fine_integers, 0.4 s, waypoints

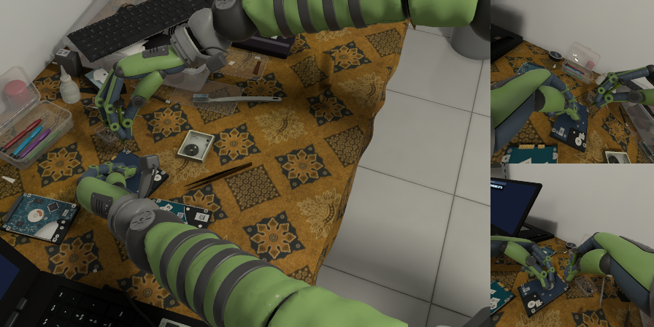R 934 9 798, 18 49 -85, 85 36 38, 0, tips 15 38 145, 23 48 143, 6 53 144. L 914 59 759, 23 -79 -57, -95 -30 4, 0, tips 15 -32 146, 20 -51 144, 1 -33 81. Camera 531 489 1453, 24 -58 -78, -92 -38 0
93366,949,79760,-15272,-24954,-8018,0,1501,3789,14525,2309,4751,14341,618,5254,14432,91435,5856,75876,19239,-13796,9730,0,1480,-3225,14592,2034,-5075,14382,56,-3276,8075

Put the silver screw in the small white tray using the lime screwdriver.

93239,891,80625,-15277,-24945,-7943,0,1698,5565,14257,2114,3970,14014,494,3760,13660,91443,5893,75553,19267,-13838,9710,0,1101,-2958,14590,2063,-5072,14379,47,-3300,8101
